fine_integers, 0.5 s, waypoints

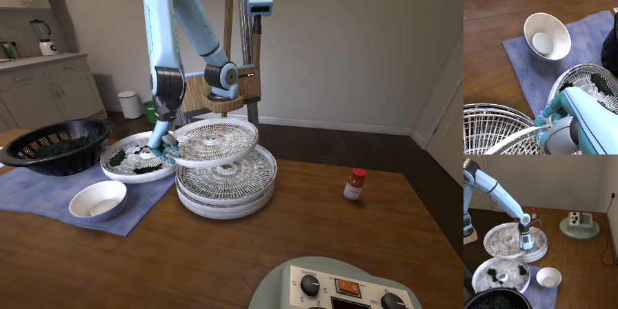R 537 -408 120, 14 39 -91, -31 -86 -41, 0, tips 8 37 122, 18 54 123, 7 45 63, -10 43 56, -22 42 51. Camera 1125 -535 500, -73 42 -54, 51 86 -2
53672,-40831,12006,-26818,4727,-1004,0,804,3740,12214,1761,5439,12343,661,4518,6263,-974,4274,5572,-2184,4186,5089

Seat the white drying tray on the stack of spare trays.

55925,-40796,12128,-26917,4700,-643,0,2623,7732,9819,2461,2140,10343,657,4519,6252,-981,4290,5537,-2149,4192,5104
